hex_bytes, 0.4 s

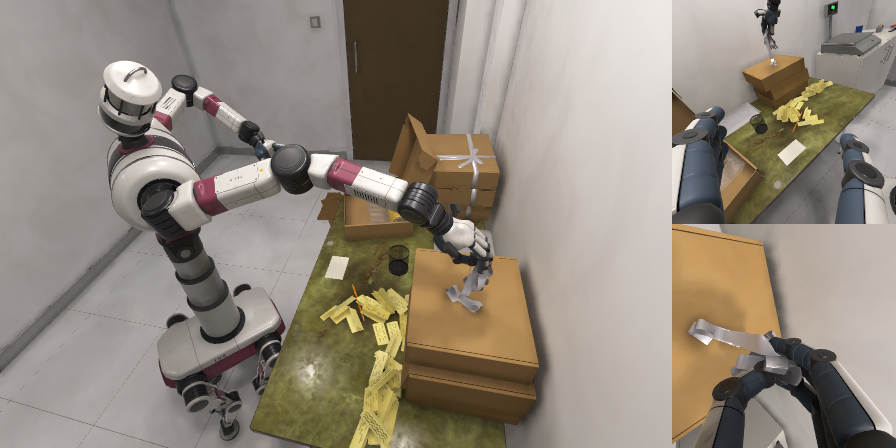R 295 631 585, 68 73 -11, 68 -68 -28, 0, tips 0 -7 142, 23 -7 143, 0 9 150, -23 -6 143. L -265 660 1161, 62 34 -71, -78 28 -55, 126, tips 0 76 145, 23 -74 147, 0 -74 147, -23 -74 147. Camera 1078, -6 64 77, 100 9 0

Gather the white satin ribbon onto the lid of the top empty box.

78C562ADE8987EE7F8FFF800800800800800800800800800800800800800800800800800800000800800800800800800800800800800800800
